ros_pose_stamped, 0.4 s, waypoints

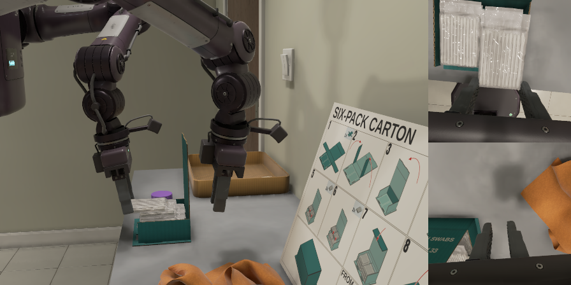R 510 -206 109, -13 17 -98, -4 -98 -17, 21. L 347 -79 78, 17 -1 -99, -5 -100 0, 56. Base. Camera 359 -986 373, 18 97 -19, 98 -19 -2
right_pose: {position: {x: 0.5100, y: -0.2061, z: 0.1093}, orientation: {x: -0.994, y: 0.016, z: 0.066, w: 0.086}}
right_gripper: {position: 0.0208}
left_pose: {position: {x: 0.3466, y: -0.0794, z: 0.0782}, orientation: {x: 0.996, y: -0.025, z: 0.086, w: 0.002}}
left_gripper: {position: 0.0561}
base: {forward: 0.0000, left: 0.0000, turn_left: 0.000}

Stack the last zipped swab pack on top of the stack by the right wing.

right_pose: {position: {x: 0.5102, y: -0.2062, z: 0.1091}, orientation: {x: -0.994, y: 0.016, z: 0.066, w: 0.086}}
left_pose: {position: {x: 0.3465, y: -0.0776, z: 0.0785}, orientation: {x: 0.996, y: -0.025, z: 0.086, w: 0.002}}
left_gripper: {position: 0.0511}
